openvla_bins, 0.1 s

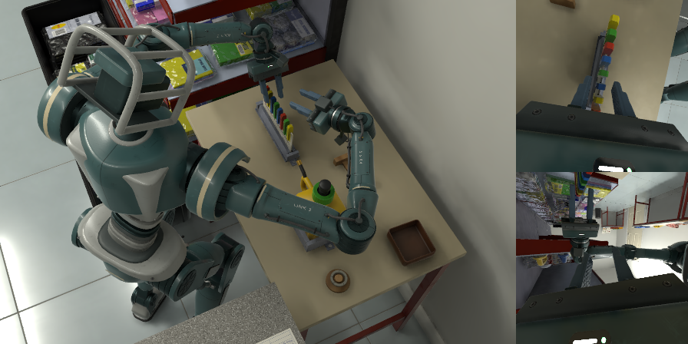R 112 -196 1648, -73 -41 55, -60 77 -22, 36. L 46 -229 1833, 19 83 53, -91 35 -23, 36. Base. Camera 1596, 1 -52 -86

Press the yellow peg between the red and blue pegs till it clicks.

128 128 128 128 128 128 83 128 121 116 128 128 128 83 128 128 128
